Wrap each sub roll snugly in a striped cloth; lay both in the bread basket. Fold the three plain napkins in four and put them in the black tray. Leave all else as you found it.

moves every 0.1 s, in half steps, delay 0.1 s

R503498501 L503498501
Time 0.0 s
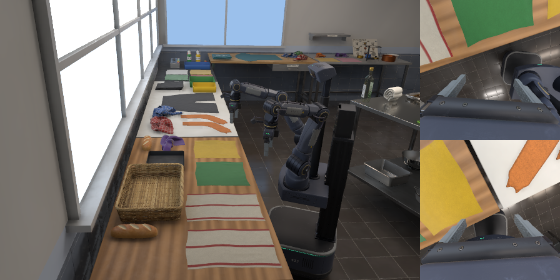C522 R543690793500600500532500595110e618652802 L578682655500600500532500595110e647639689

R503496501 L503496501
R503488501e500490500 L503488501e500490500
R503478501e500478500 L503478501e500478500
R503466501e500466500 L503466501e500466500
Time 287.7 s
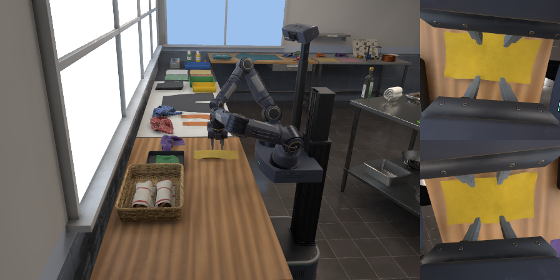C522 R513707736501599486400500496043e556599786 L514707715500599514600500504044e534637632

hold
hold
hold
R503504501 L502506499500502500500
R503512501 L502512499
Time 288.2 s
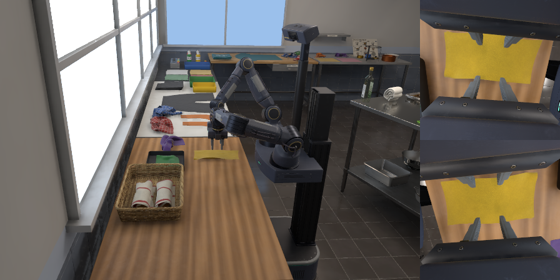C522 R513708736501599486400500496043e556599786 L514708715500599514600500504044e534637632

R503522501 L502520499
R502526499500502500500 L502528499
R503532501 L502534499500502500500
R504538500 L502538499
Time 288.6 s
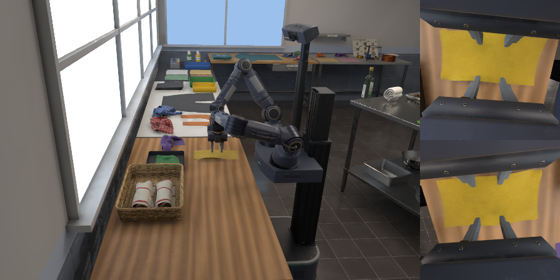C522 R513713736501599486400500497043e552601785 L514714715500599514600500503044e533640632

R503536501 L502536499
R503530501501502502500 L502532499501502502500
R503522501 L502524499e494520499
R503516501 L502514499
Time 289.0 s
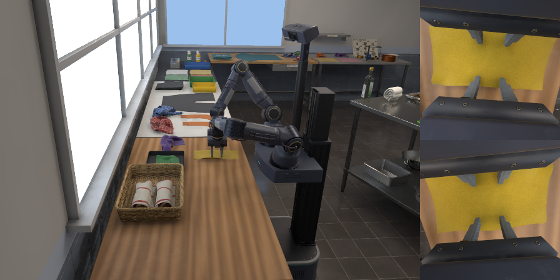C522 R514720736500599486400500498043e548603783 L514721715500599514600500501044e532644633

L502506499
hold
R502500499
hold
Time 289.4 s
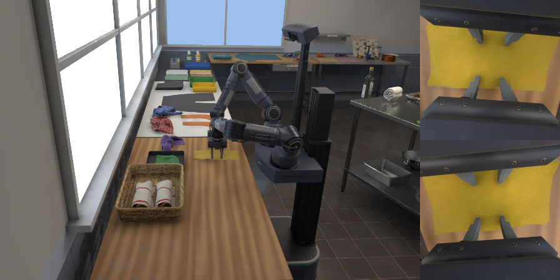C522 R514722736500599487400500498043e547604783 L514722715500599514600500501044e532644632

hold
L501500502
hold
R502502499 L501502502
L502502499
R502502499 L502504499
R502504499
R502504499498500501490 L502504499500500500490
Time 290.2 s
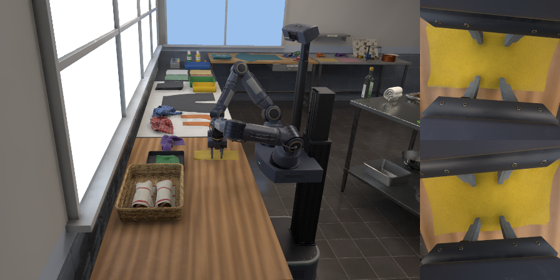C522 R514722736500599487400500498043e547604782 L514722715500599514600500501044e531644633

R502504499498500501490
R502502499500500500490
hold
hold
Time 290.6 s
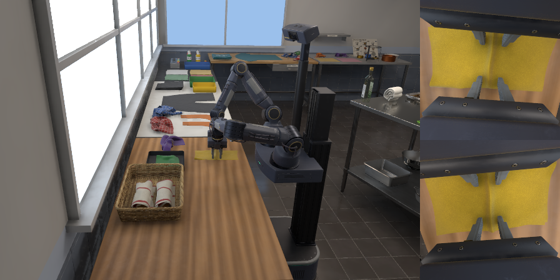C522 R514722736500599486400500498034e547604783 L514722715500599514600500501034e531644633

R502504499
R502504499500500500492 L502502499500500500490
L502504499500500500490
hold
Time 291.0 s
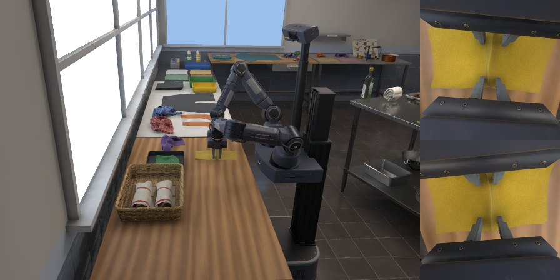C522 R514722736500599487400500498034e547604782 L514722715500599514600500501025e531644633

R503502501
R503502501
hold
R503504501500500500490 L502502499500500500490
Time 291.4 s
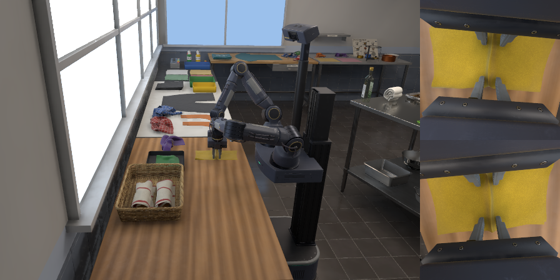C522 R514722736500599486400500498026e547604782 L514722715500599514600500501025e531644633

L502504499500500500490
R503504501
hold
R503504501499500498492 L502504499498500501493
hold
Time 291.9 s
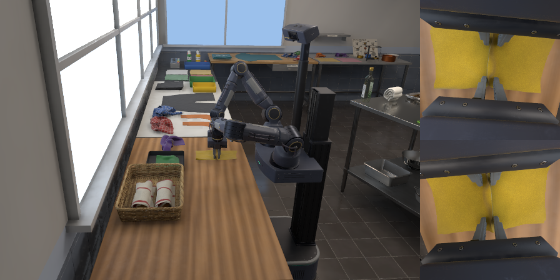C522 R514722736500599486400500498010e547604783 L514722715500599514600500501015e531644633

hold
hold
hold
hold
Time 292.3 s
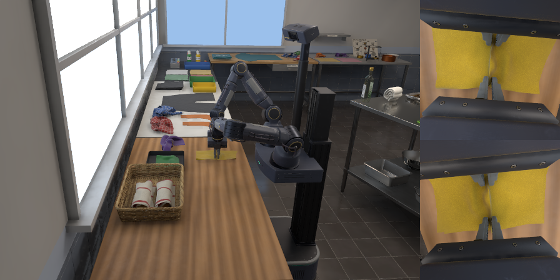C522 R514722736500599486400500498008e547604783 L514722715499599514600501501008e531644633

R503502501500500500495
hold
R503504501
hold
R503504501 L502504499500500500495
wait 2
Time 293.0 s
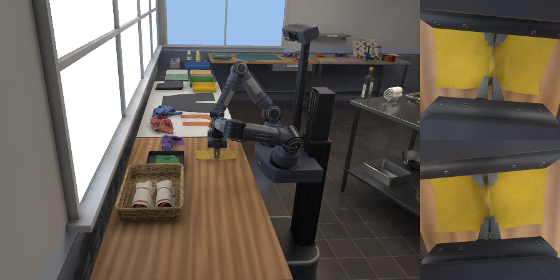C522 R514722736500599486400500498002e547604783 L514722715499599514600501501008e531644633

hold
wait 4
R503498501 L503500501
R503492501 L503494501
R503482501 L502484499
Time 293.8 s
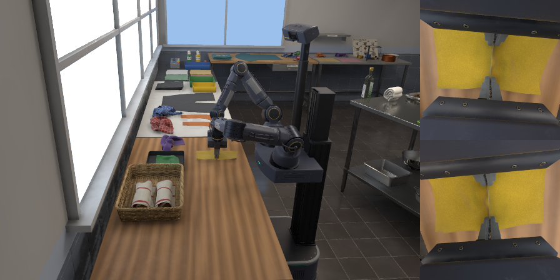C522 R514721736500599486400500498002e547604783 L514722715499599514600500501002e531644633

R503474501 L503474498
R503468501 L502468499
R502464499 L503464501
R500462500 L502464499
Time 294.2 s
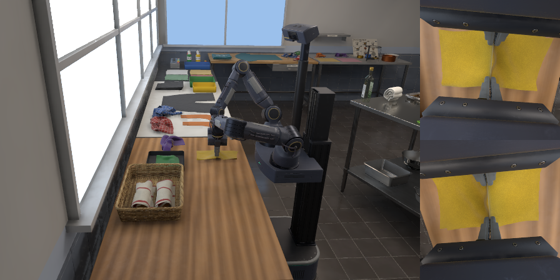C522 R514716736500599486400500498002e552601785 L514716715499599514600500501002e533640633

R500462500 L502462499e505490497
R502464499 L500462500
R502464499 L502464499
R503464501 L503464501
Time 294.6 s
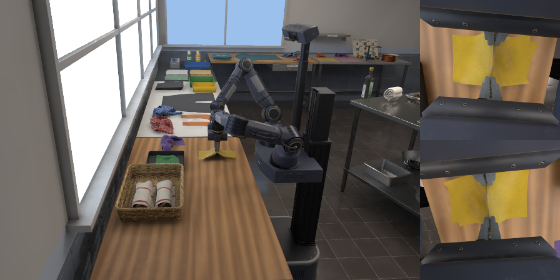C522 R514708736500599486400500498002e557598786 L514708715499599514600500501002e534637632

R503464501 L503462501
R502464499 L500462500
R502462499 L500464500
R502462499 L502464499
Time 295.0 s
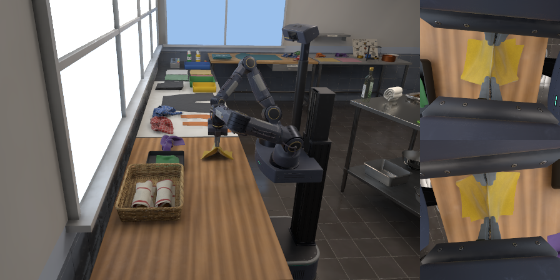C522 R514700736500599486400500498002e561596787 L514700715499599514600500501002e536633632

R502464499 L503464501
R502464499 L503462501e504492500
R502464499 L502464499
R502466499 L502468499
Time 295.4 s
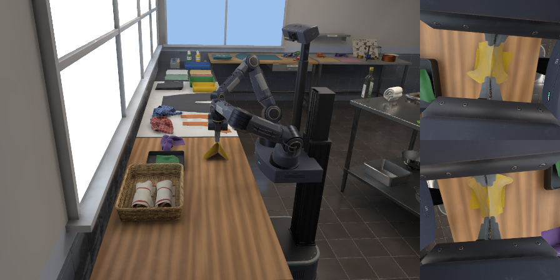C522 R514693736500599486400500498002e566594788 L514693715499599514600500501002e537630632

R503470501 L502470499
R501478502 L500478500
R502486499 L503484501
R502494499
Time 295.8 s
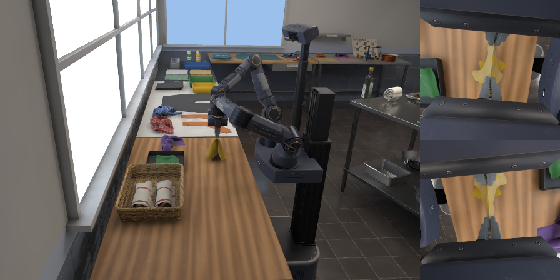C522 R514687736500599486400500498002e568593788 L514688715500599514600500501002e539628633

hold
hold
hold
hold
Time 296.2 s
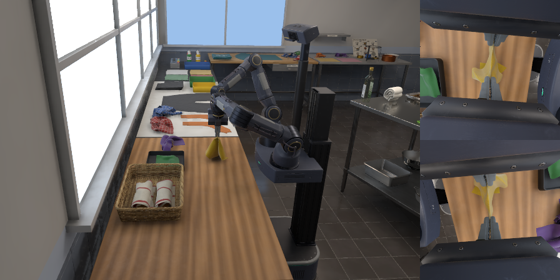C522 R514687736500599486400500498002e568593788 L514687715499599514600500501002e539628633

hold
hold
hold
hold
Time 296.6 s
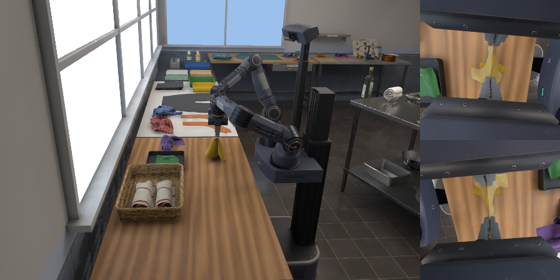C522 R514687736500599486400500498002e568593788 L514687715499599514600500501002e539628633

hold
hold
hold
hold
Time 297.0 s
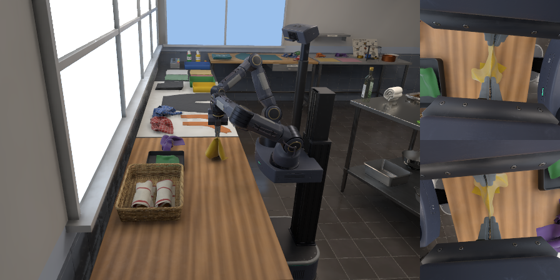C522 R514687736500599486400500498002e568593788 L514687715499599514600500501002e539628633

hold
L500498500500500500514
hold
hold
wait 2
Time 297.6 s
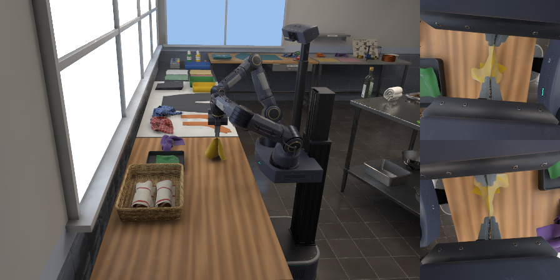C522 R514687736500599486400500498002e568593788 L514687715500599514600500501013e539628633

hold
L503498498
L503492493
L502484489
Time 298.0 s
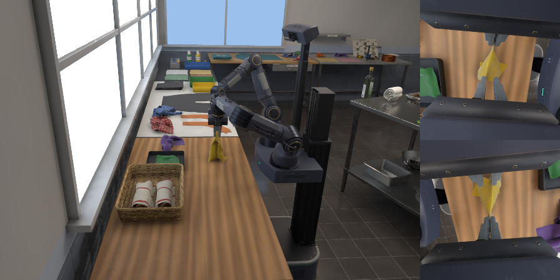C522 R514687736500599486400500498002e568593788 L514686714500599514600500501016e539627632

L502474485
R502496499 L502468477500500500504
R502488496 L501462468
R503478493 L502460463500500500505e519492474
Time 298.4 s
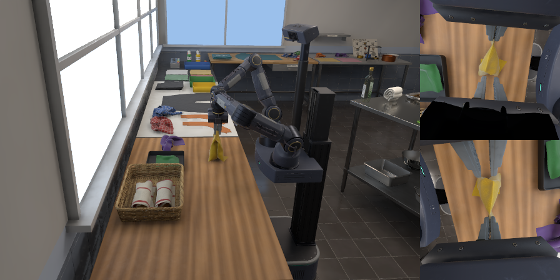C522 R514686736501599486400500498002e568593788 L514680710499599514600500501016e542624629

R503468486 L503462460
R503460479 L502468458500502500507
R505456471 L502470454
R506458465 L502472451
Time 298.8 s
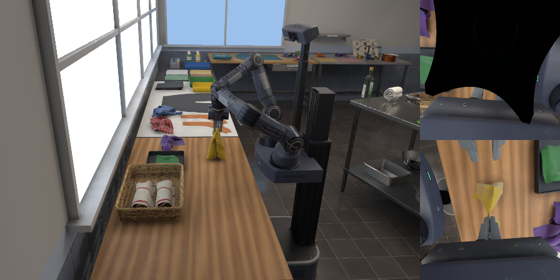C522 R514678732500599486400500498002e570592787 L514673701500599514600500501023e548622622

R507460455503500501500 L503472448
R507464448 L502474447500502500500
R507468441504500500500 L502478444e530500465
R508476438 L503484446500502500503e528504466
